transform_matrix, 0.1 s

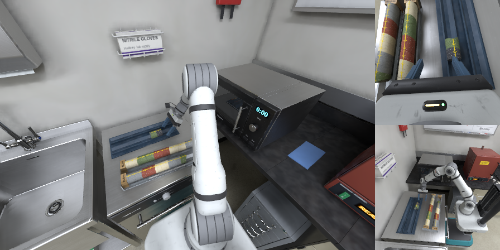R 582 -50 97, 1 65 -76, 100 -2 0, 74. Base. Camera -2 111 673, 65 -35 -67, -47 -88 0
matrix: 0.017 1.000 0.013 0.582 0.757 -0.021 0.653 -0.050 0.653 -0.002 -0.757 0.097; gripper: 0.074
base: 0.000 0.000 0.000

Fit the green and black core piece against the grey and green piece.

matrix: 0.010 1.000 0.012 0.620 0.772 -0.015 0.635 -0.042 0.635 0.003 -0.772 0.093
